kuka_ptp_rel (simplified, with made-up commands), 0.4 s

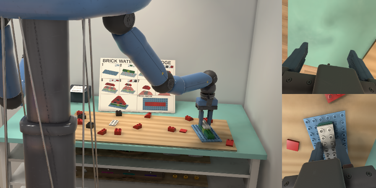R joints 49 36 54 0 -90 -55, 446 -640 55, 0 0 -100, 10 -100 0, 31. L joints -3 14 99 0 -113 3, 508 194 112, 0 0 -100, 0 -100 0, 94. Torso joints 725. Base. Camera -1308 -228 767, 95 -5 -31, -4 -100 4

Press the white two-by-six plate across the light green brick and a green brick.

R: PTP_REL {A1 0.01, A2 0.86, A3 -3.62, A4 0.01, A5 2.64, A6 -0.01}
R: GRIP(0.0)
L: PTP_REL {A1 -0.21, A2 0.17, A3 -0.27, A4 -0.10, A5 0.03, A6 0.17}
